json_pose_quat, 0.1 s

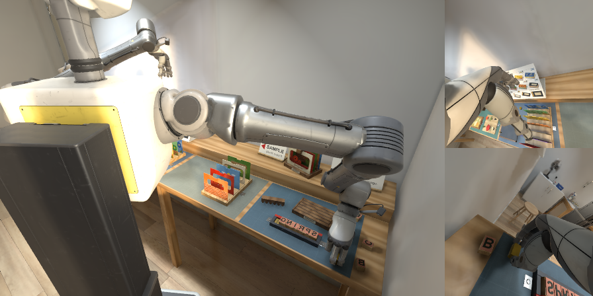R 101 -676 25, -1 1 -100, -84 54 1, 27, tips 15 28 134, 26 71 135, 7 71 135, -11 44 69. L 689 56 523, 0 0 -100, -100 0 0, 104, tips 9 10 133, 25 -112 135, 6 -113 135, -11 -113 131. Base. Camera -435 -365 701, 88 11 -45, 11 -99 -3
{"right": {"position": [0.101, -0.676, 0.025], "rotation": [0.002, 0.478, -0.878, -0.006], "gripper": 0.027, "thumb": [0.015, 0.028, 0.134], "index": [0.026, 0.071, 0.135], "middle": [0.007, 0.071, 0.135], "ring": [-0.011, 0.044, 0.069]}, "left": {"position": [0.689, 0.056, 0.523], "rotation": [0.000, 0.707, -0.707, -0.002], "gripper": 0.104, "thumb": [0.009, 0.010, 0.133], "index": [0.025, -0.112, 0.135], "middle": [0.006, -0.113, 0.135], "ring": [-0.011, -0.113, 0.131]}, "base": [0.000, 0.000, 0.000]}

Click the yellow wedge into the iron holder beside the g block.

{"right": {"position": [0.101, -0.675, 0.031], "rotation": [0.002, 0.479, -0.878, -0.007], "gripper": 0.012, "thumb": [0.016, 0.046, 0.129], "index": [0.025, 0.063, 0.133], "middle": [0.006, 0.063, 0.132], "ring": [-0.011, 0.044, 0.066]}}
